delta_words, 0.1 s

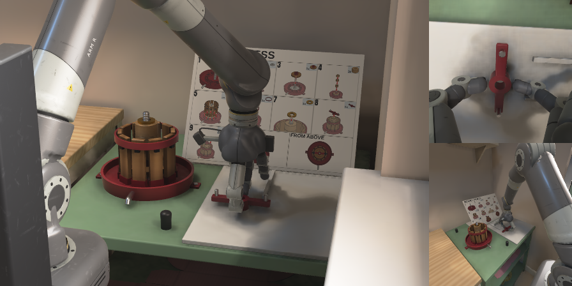R 61 659 1372, 0 100 0, 22 0 97, 40, tips 0 -33 158, 30 125 157, 0 30 160, -30 124 157. Base. Camera 683, 0 36 93, 100 -1 0

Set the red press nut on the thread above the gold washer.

R down 6 tipaway 0 close 10t500506500i500501500m500495500r500500501 B500500500
